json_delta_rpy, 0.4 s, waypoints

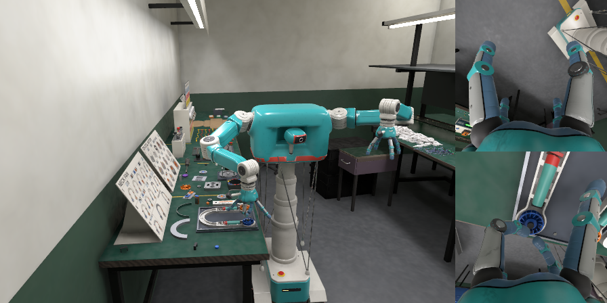R 545 -288 856, 0 0 -100, -89 45 0, 11, tips 0 -12 111, 92 0 112, 0 13 111, -95 0 110. L 394 359 1071, 0 0 -100, 0 -100 0, 126, tips 0 73 123, 73 0 123, 0 -73 123, -73 0 123. Base. Camera 1736 -408 1516, -95 3 -30, 4 100 -2

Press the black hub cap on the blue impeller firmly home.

{"right": {"position": {"x": 0.5, "y": 0.1, "z": -10.4}, "rotation": {"roll": 0.5, "pitch": 0.1, "yaw": 0.7}, "grip": 0.00, "thumb": {"thumb_x": 0.0, "thumb_y": 7.7, "thumb_z": 0.0}, "index": {"index_x": 3.4, "index_y": 0.0, "index_z": -3.6}, "middle": {"middle_x": 0.0, "middle_y": -7.9, "middle_z": 0.2}, "ring": {"ring_x": -1.3, "ring_y": 0.0, "ring_z": -1.3}}, "left": {"position": {"x": -0.7, "y": 0.0, "z": 0.3}, "thumb": {"thumb_x": 0.0, "thumb_y": 0.1, "thumb_z": 0.0}}}
